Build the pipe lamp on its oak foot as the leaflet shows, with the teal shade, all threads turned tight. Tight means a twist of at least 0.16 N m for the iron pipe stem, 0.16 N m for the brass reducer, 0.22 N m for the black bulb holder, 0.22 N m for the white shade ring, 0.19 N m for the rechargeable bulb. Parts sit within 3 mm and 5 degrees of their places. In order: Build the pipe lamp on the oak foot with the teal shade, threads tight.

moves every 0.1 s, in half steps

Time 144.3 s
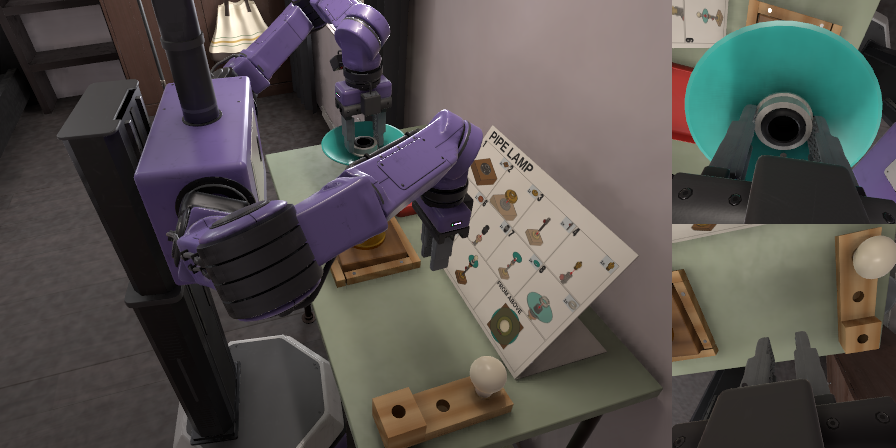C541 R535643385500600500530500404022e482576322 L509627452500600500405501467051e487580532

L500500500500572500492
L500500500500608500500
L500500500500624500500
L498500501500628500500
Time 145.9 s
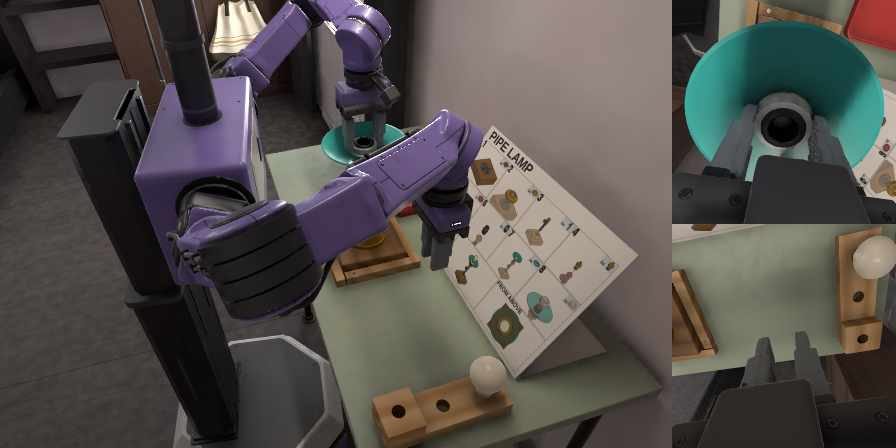C541 R535643385500600500530500404022e482576322 L509627452500600500598500522051e485578532

L500500500500628500500
L500500500500630500500
L500500500500630500500
L500500500500628500500
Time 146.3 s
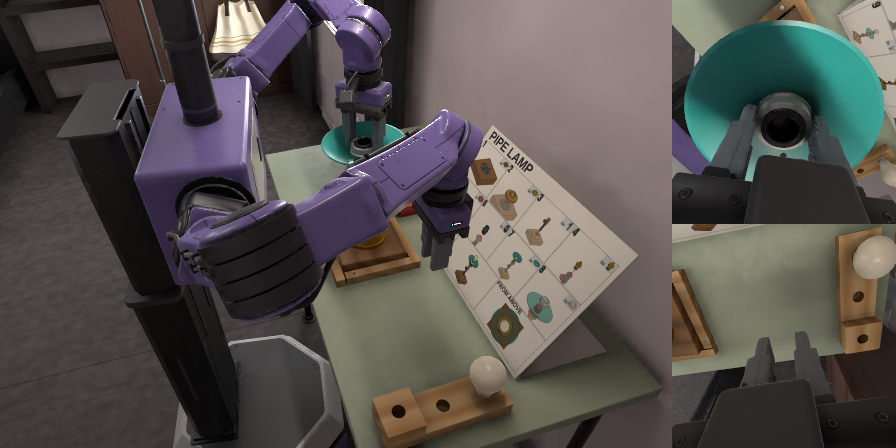C541 R535643385500600500530500404022e482576322 L509627452500600500580500440051e485578532

L500500500500628500500
L500500500500628500500
L500500500500628500500
L500500500500602500500
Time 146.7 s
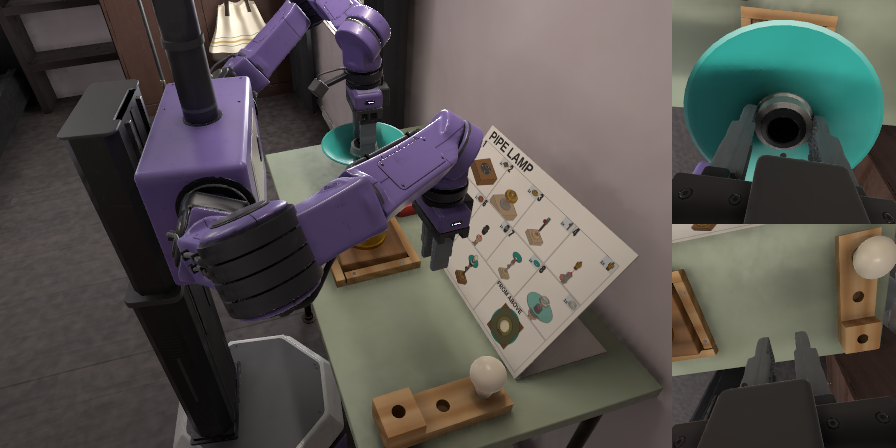C541 R535643385500600500530500404022e482576322 L509628452500600500509500400051e485578532

L500500500500558500500
hold
hold
hold
L500500500498494501515
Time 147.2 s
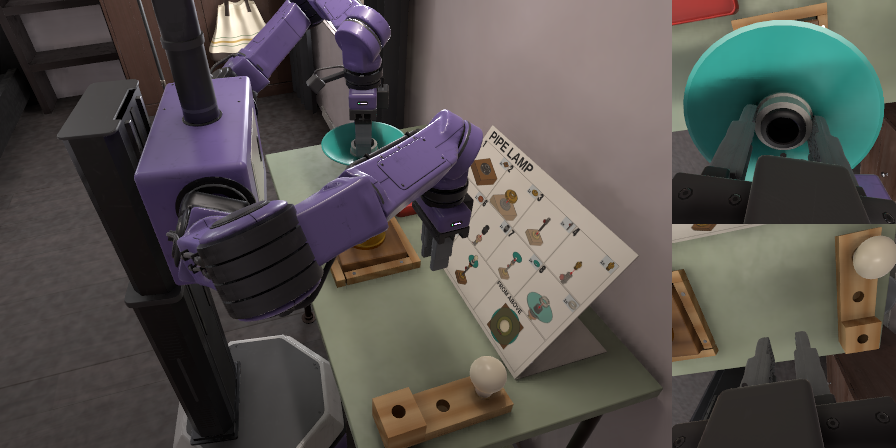C541 R535643385500600500530500404022e482576322 L509628452500600500493500400051e485578532

L500500500500482500500
L500500500500448500500e503506503
L498500501500414500500
L500500500500388500500
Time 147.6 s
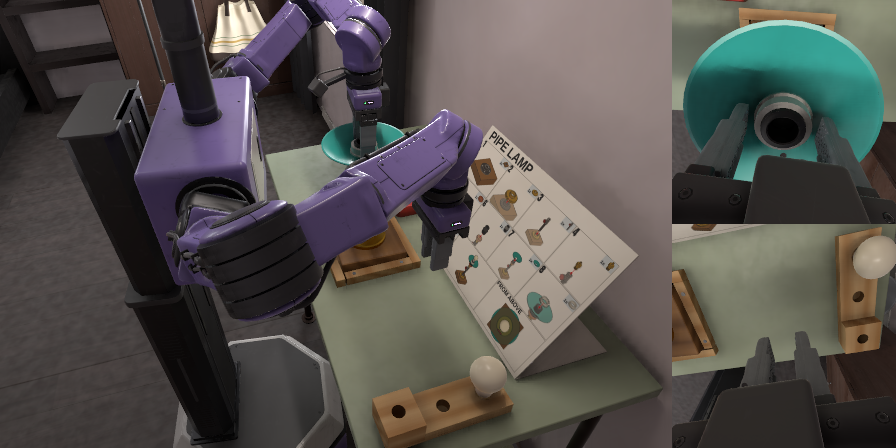C541 R535643385500600500530500404022e482576322 L509628452500600500523500403066e486578532

L500500500500378500500
L500500500500374500500
L498500501500372500500
L498500501500372500500
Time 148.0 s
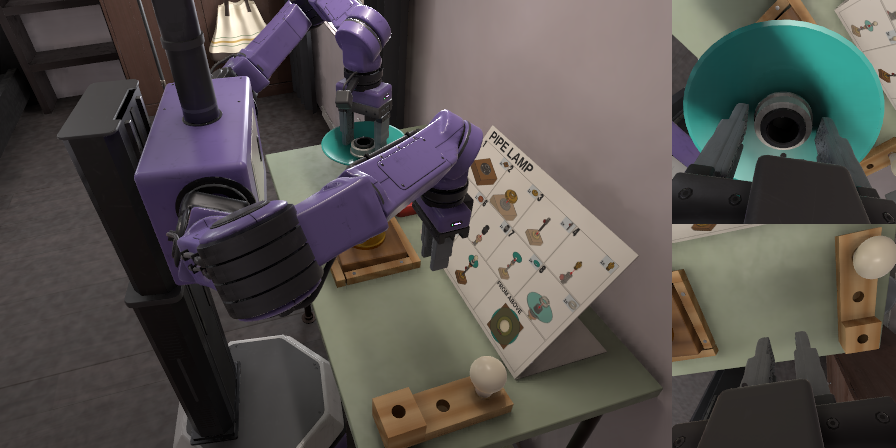C541 R535643385500600500530500404022e482576322 L509628452500600500587500451066e486579532

L500500500500372500500
L500500500500372500500
L500500500500372500500
L500498500500372500500e504506500
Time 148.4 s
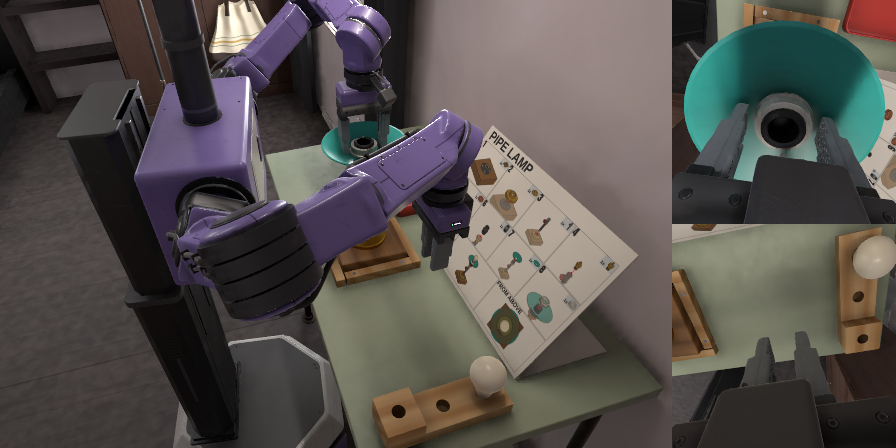C541 R535643385500600500530500404022e482576322 L509628452500600500594500534066e486579532

L500498500500372500500
L500500500500372500500
L500500500500372500500
L500500500500372500500
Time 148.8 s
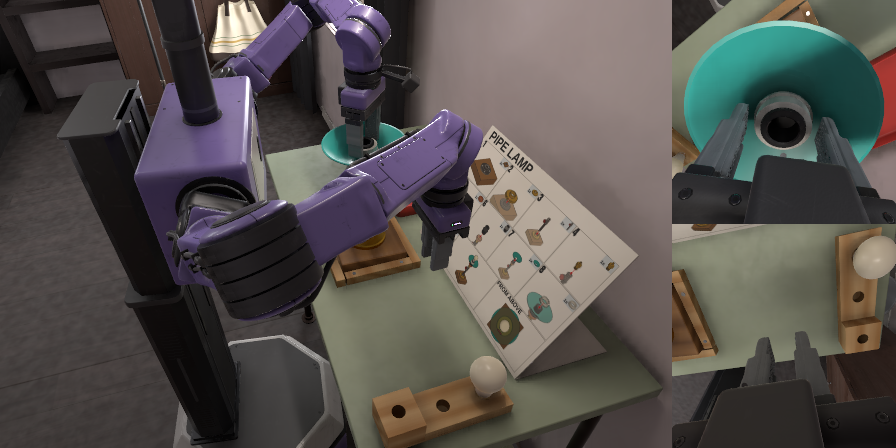C541 R535643385500600500530500404022e482576322 L510628452500600500536500593066e486580532

L498500501500372500500
L498500501502372499500
L500500500500372500500
L500500500500372500500
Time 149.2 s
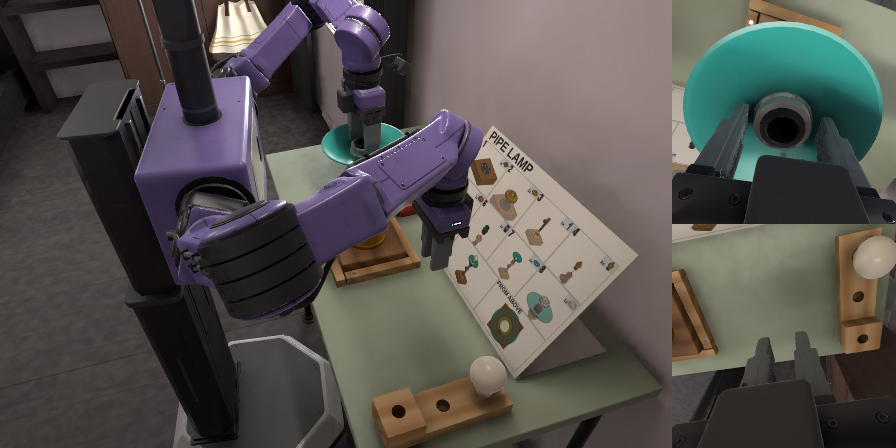C541 R535643385500600500530500404022e482576322 L509627452500600500453500588066e486580532

L500500500500372500500
L500500500501372502500
L500500500501372502500e506508499
L500500500500372500500
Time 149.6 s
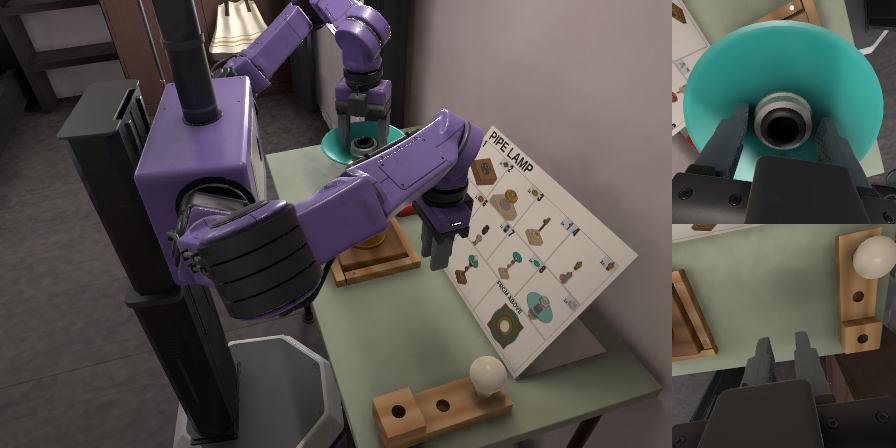C541 R535643385500600500530500404022e482576322 L509627452500600500403500523066e487580532

L500500500500380500500
L500500500500420500500
L500500500500464500500
hold
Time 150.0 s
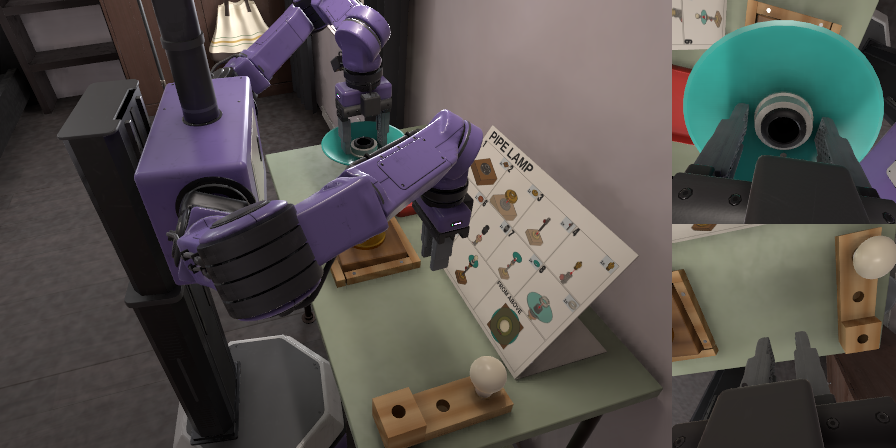C541 R535643385500600500530500404022e482576322 L509628452500600500406500467066e487581532

hold
hold
L498498501500500500479
hold
hold
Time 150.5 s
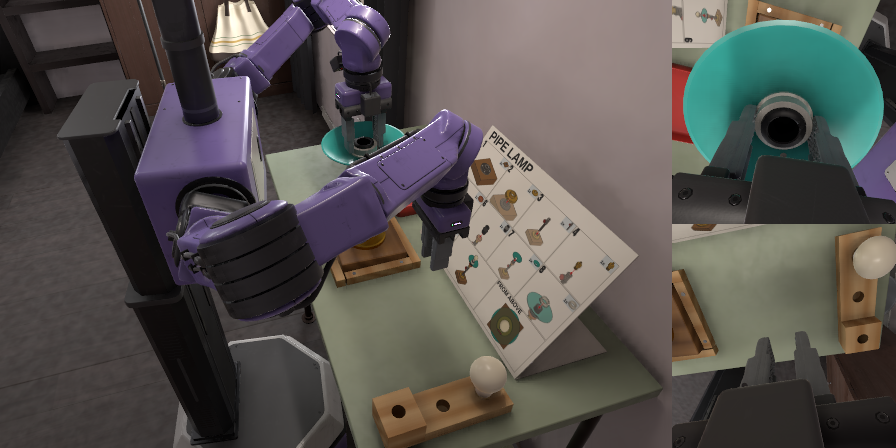C541 R535643385500600500530500404022e482576322 L509627452500600500406500466051e487581532

L500500500
L500500500500526500500
L500500500500572500492
L500500500500608500500
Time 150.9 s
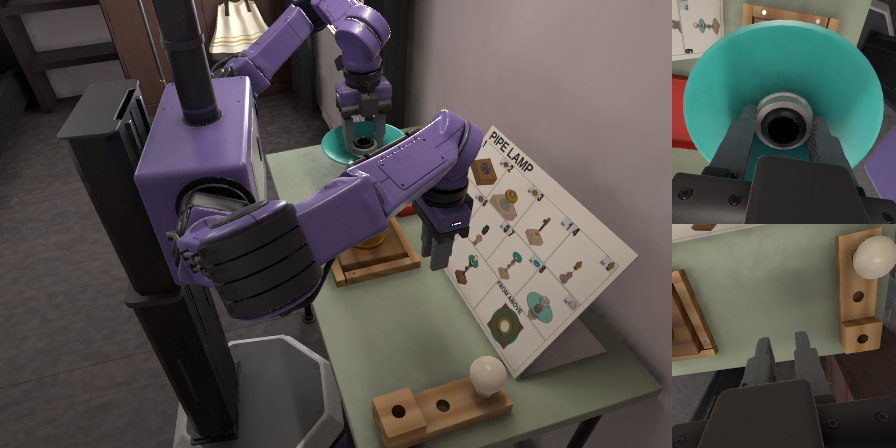C541 R535643385500600500530500404022e482576322 L509628452500600500401500485051e487581532

L500500500500624500500
L500500500500628500500
L500500500500628500500
L500500500500628500500
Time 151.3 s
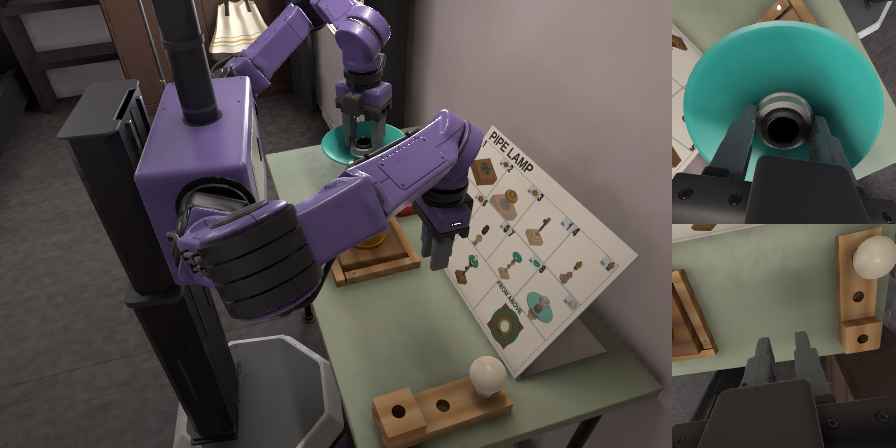C541 R535643385500600500530500404022e482576322 L509628452500600500423500563051e487580532

L500500500500628500500
L498500501500628500500
L498500501500628500500
L500500500500628500500
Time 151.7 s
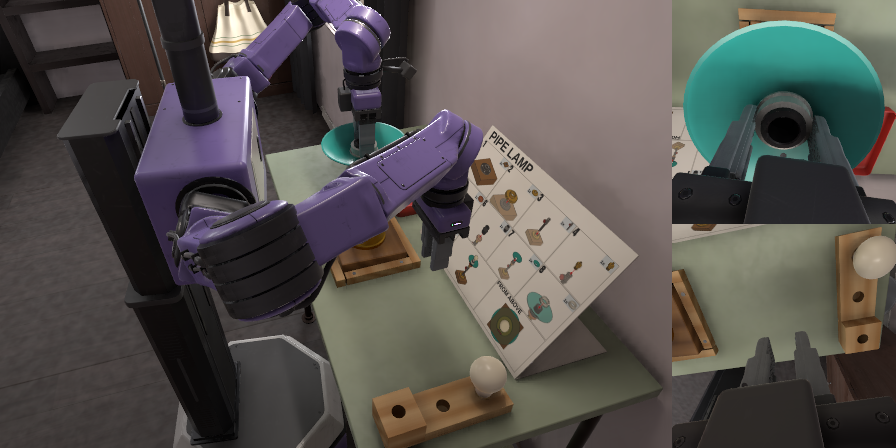C541 R535643385500600500530500404022e482576322 L509628452500600500497500600051e486579532

L500500500500628500500
L498500501500628500500
L498500501500628500500
L500500500500628500500
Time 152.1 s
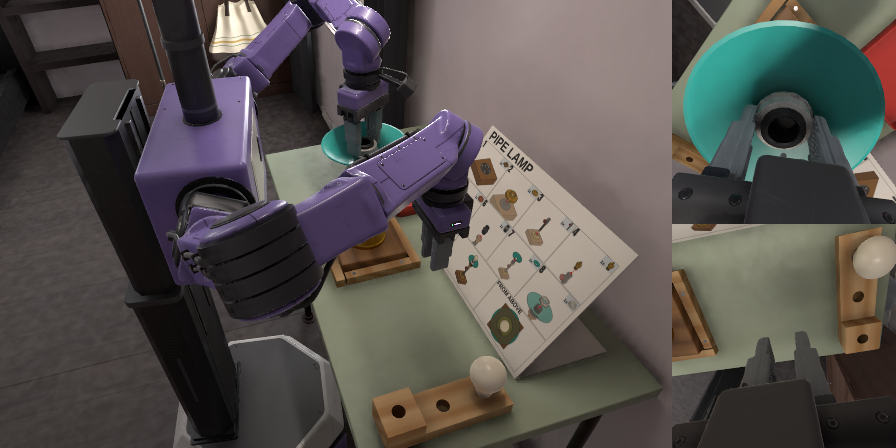C541 R535643385500600500530500404022e482576322 L509628452500600500573500568051e486579532

L500500500500628500500
L500500500500628500500
L500500500500628500500
L500500500500628500500
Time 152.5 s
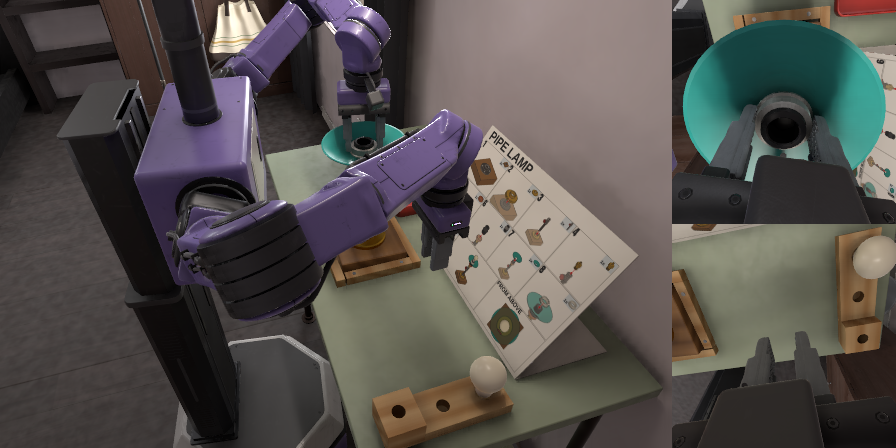C541 R535643385500600500530500404022e482576322 L509628452500600500599500490051e486579532

L500502500500628500500
L500502500500630500500
L500502500500630500500
L500502500500628500500
